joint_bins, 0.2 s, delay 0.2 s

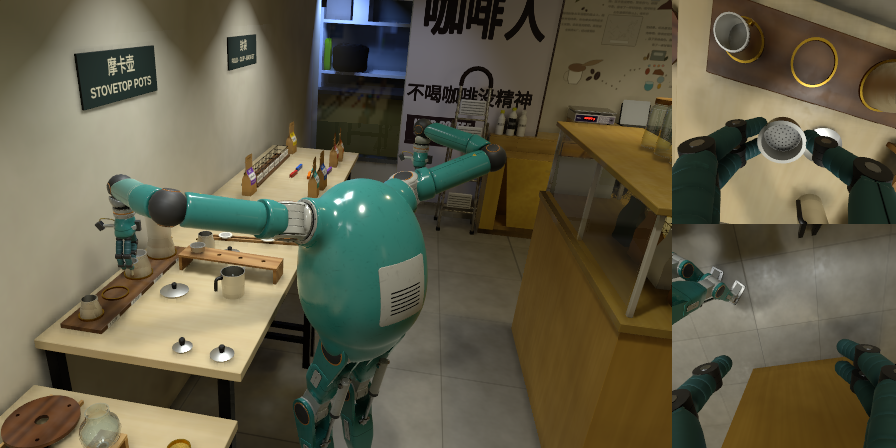R joints 95 137 -75 125 115 -97 65, 196 -491 1107, -1 0 -100, 58 -82 0, 100, tips 0 -60 145, 12 58 146, -12 58 147. L joints 72 105 -71 90 -74 83 -34, 372 566 1007, -2 0 -100, 81 -58 -2, 32, tips 0 25 145, 12 -24 146, -12 -25 146. Torso joints 482. Base. Camera -1044 971 1734, 70 -60 -39, -63 -77 5

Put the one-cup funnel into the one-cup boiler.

128 128 128 128 128 128 128 204 128 128 128 128 128 128 128 128 128 147 119 96 89 135 125 100 36 128 128 128 128 128 128 128 128 128 128 128 128 128
